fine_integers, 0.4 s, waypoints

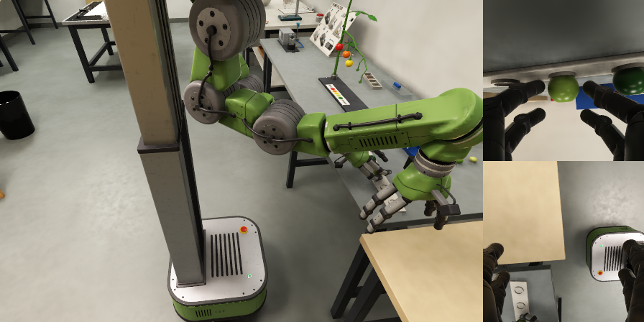R 427 -420 974, 0 0 -100, -100 4 0, 126, tips 18 -74 147, 18 74 147, -18 74 147, -18 -74 147. L 604 -87 818, 84 -17 -51, 26 96 10, 41, tips 19 28 147, 18 -28 146, -18 -29 147, -18 28 147. Base. Camera 48 -768 1456, 8 77 -63, 99 -10 -1
42709,-42035,97360,21742,-22667,-59,12610,1842,-7385,14667,1842,7368,14672,-1842,7369,14672,-1842,-7369,14672,60445,-8718,81848,3386,20776,-490,4055,1861,2824,14662,1842,-2830,14636,-1842,-2878,14675,-1842,2841,14667,0,0,0

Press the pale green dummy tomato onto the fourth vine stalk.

42698,-42020,97370,21735,-22659,-34,12610,1842,-7381,14668,1842,7362,14675,-1843,7362,14675,-1842,-7362,14674,60079,-8619,81911,3387,20777,-492,3963,1861,2673,14664,1842,-2720,14636,-1842,-2732,14672,-1842,2697,14664,5,4,0
